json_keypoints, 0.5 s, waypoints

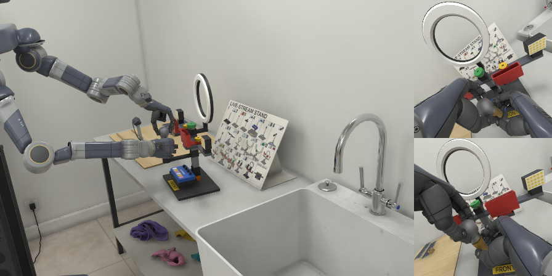R 610 33 202, -5 91 -42, 100 6 0, 18, tips 15 29 124, 20 62 126, 4 62 125, -13 57 122, -27 58 109. L 611 37 263, 0 -1 -100, -86 -51 1, 33, tips 15 -22 124, 24 -69 125, 6 -70 126, -11 -43 56, -22 -42 51. Base. Camera 806 -1560 828, -2 93 -36, 100 -1 -8
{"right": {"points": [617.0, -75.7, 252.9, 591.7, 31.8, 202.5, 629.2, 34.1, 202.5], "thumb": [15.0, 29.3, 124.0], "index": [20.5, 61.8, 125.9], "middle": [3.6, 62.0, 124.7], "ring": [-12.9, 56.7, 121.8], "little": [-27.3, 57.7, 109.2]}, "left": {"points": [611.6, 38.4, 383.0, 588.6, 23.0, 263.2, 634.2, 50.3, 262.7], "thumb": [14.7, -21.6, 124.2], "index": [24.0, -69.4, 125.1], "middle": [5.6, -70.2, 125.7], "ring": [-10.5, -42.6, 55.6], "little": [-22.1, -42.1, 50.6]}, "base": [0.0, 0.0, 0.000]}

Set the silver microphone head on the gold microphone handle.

{"right": {"points": [616.7, -75.6, 252.4, 598.3, 32.5, 202.2, 621.0, 33.9, 202.1], "thumb": [18.1, 62.5, 109.9], "index": [19.7, 40.3, 117.4], "middle": [4.2, 53.5, 121.2], "ring": [-12.1, 50.3, 119.4], "little": [-27.1, 58.4, 109.2]}, "left": {"points": [612.3, 38.9, 382.2, 593.8, 47.1, 262.4, 627.4, 27.9, 262.1], "thumb": [15.1, -35.7, 121.2], "index": [23.4, -64.0, 123.8], "middle": [5.6, -63.6, 124.0], "ring": [-10.7, -42.8, 55.4], "little": [-21.5, -41.4, 51.1]}, "base": [-0.1, 0.1, 0.000]}
